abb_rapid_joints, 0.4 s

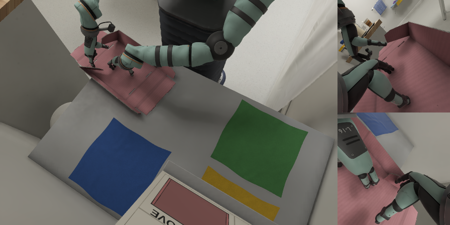R joints 17 46 -27 113 61 -98 74, 410 -265 856, -24 2 -97, 97 -6 -24, 61, tips 13 -11 103, 13 88 104, 5 37 62. L joints 53 1 -63 62 77 -57 -14, 400 -164 814, 1 -1 -100, -7 100 -1, 76, tips 14 3 103, 18 -86 105, 3 -86 105. Torso joints 315. Base. Camera 718 282 1598, -30 -21 -93, -51 86 -3
T_ROB_R: MoveAbsJ [16.7,45.6,-26.6,112.7,61.4,-98.2,73.6], vmax, fine, tool0;
T_ROB_R: g_MoveTo 60.7;
T_ROB_R: Set_thumb [12.9,-10.8,103.1];
T_ROB_R: Set_index [13.0,88.3,103.5];
T_ROB_R: Set_middle [5.3,36.6,62.2];
T_ROB_L: MoveAbsJ [52.8,1.1,-62.8,61.8,76.7,-56.9,-13.7], vmax, fine, tool0;
T_ROB_L: g_MoveTo 75.8;
T_ROB_L: Set_thumb [14.3,2.8,103.3];
T_ROB_L: Set_index [17.6,-85.8,105.0];
T_ROB_L: Set_middle [3.3,-85.6,104.8];
Set_torso [315.2];
Set_base [0.0,0.0,0.0];

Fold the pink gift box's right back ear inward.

T_ROB_R: MoveAbsJ [16.8,45.6,-26.6,112.5,61.5,-98.1,73.4], vmax, fine, tool0;
T_ROB_R: g_MoveTo 60.5;
T_ROB_R: Set_thumb [12.9,-11.0,103.7];
T_ROB_R: Set_index [13.0,88.2,103.6];
T_ROB_R: Set_middle [5.3,36.6,62.7];
T_ROB_L: MoveAbsJ [52.8,0.5,-63.1,60.2,76.5,-56.8,-13.9], vmax, fine, tool0;
T_ROB_L: g_MoveTo 76.1;
T_ROB_L: Set_thumb [15.6,2.6,103.4];
T_ROB_L: Set_middle [3.3,-85.6,106.8];
Set_base [0.1,0.1,0.0];
